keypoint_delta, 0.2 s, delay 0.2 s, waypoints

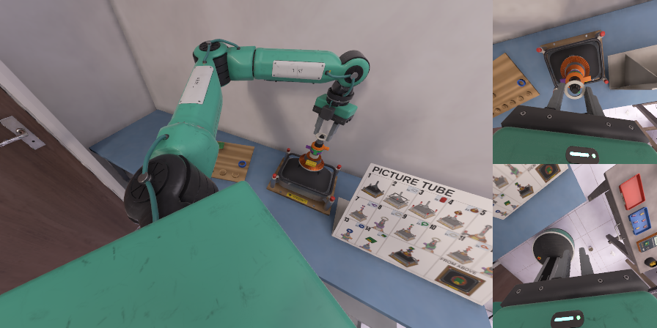R 492 303 -124, 1 100 0, 65 0 -76, 18. L 270 353 473, 0 100 1, 62 1 -78, 40. Base. Head 59 47. Camera 643, 0 73 68, 100 0 0

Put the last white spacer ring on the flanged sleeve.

R500500501500500499500500498 L500526500494499508506499493 B500500500 E499500
